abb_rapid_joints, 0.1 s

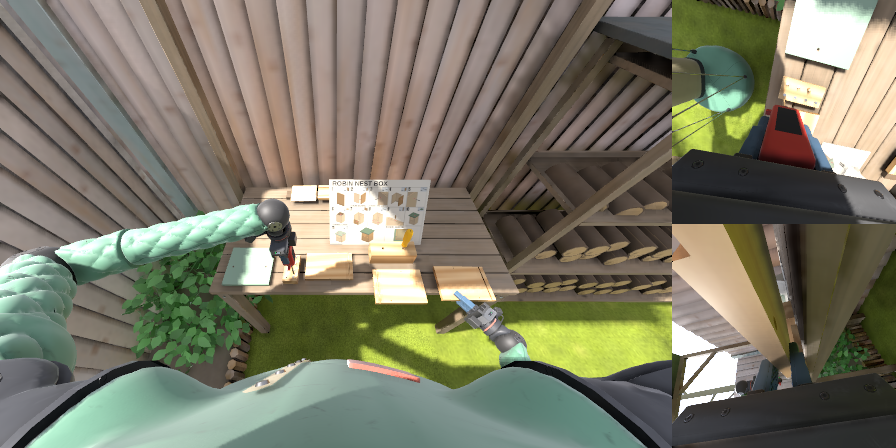R joints -29 15 23 94 124 -62 -20, 444 -464 792, 78 62 0, 0 0 -100, 16. L joints 46 51 -74 129 57 -91 -16, 520 168 975, 0 -1 -100, 100 1 0, 42. Torso joints 892. Base. Head 0 52. Camera 132 0 1644, 61 0 -79, 0 -100 0
T_ROB_R: MoveAbsJ [-28.8,15.5,23.4,93.9,124.3,-62.1,-19.5], vmax, fine, tool0;
T_ROB_R: g_MoveTo 15.8;
T_ROB_L: MoveAbsJ [45.9,50.8,-73.7,128.7,57.2,-91.3,-16.3], vmax, fine, tool0;
T_ROB_L: g_MoveTo 41.9;
Set_torso [891.6];
Set_base [0.0,0.0,0.0];
Set_head [0.0,51.9];

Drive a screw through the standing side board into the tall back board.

T_ROB_R: MoveAbsJ [-28.7,15.4,23.4,93.9,124.3,-62.2,-19.8], vmax, fine, tool0;
T_ROB_R: g_MoveTo 0.0;
T_ROB_L: MoveAbsJ [45.8,50.8,-73.7,128.7,57.1,-91.2,-16.3], vmax, fine, tool0;
T_ROB_L: g_MoveTo 32.0;
